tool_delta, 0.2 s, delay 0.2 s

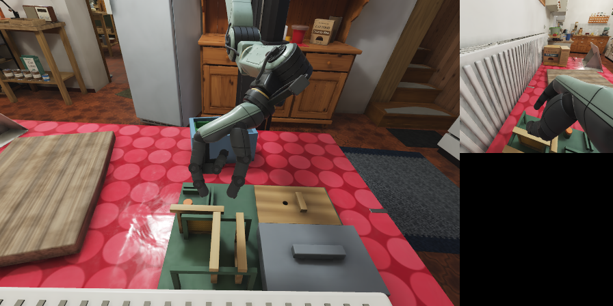R -6 286 272, 0 83 -56, -100 -1 -1, 17, tips 20 31 149, 20 82 150, 8 53 89, -14 48 79. Base. Camera 539, 3 60 80, 100 -5 0

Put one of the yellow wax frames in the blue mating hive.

R479500532500500500501t500500500i500500500m500500500r500500500 B500500500
